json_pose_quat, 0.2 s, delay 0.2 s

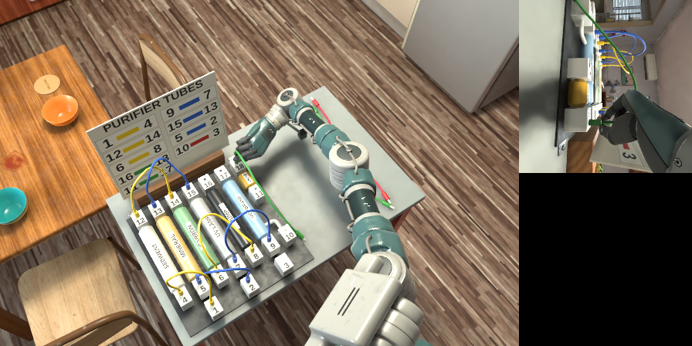R 567 -436 886, 66 45 -59, -36 89 28, 0, tips 13 39 123, 16 58 126, 6 44 70, -10 41 62, -21 40 56. Base. Camera 132 190 2092, 25 -43 -87, -87 -49 -1
{"arm": {"position": [0.567, -0.436, 0.886], "rotation": [0.401, -0.111, 0.886, 0.206], "gripper": 0.000, "thumb": [0.013, 0.039, 0.123], "index": [0.016, 0.058, 0.126], "middle": [0.006, 0.044, 0.070], "ring": [-0.010, 0.041, 0.062], "little": [-0.021, 0.040, 0.056]}, "base": [0.000, 0.000, 0.000]}

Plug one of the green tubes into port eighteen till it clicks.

{"arm": {"position": [0.566, -0.436, 0.875], "rotation": [0.394, -0.111, 0.890, 0.201], "gripper": 0.001, "thumb": [0.015, 0.044, 0.123], "index": [0.017, 0.047, 0.123]}}
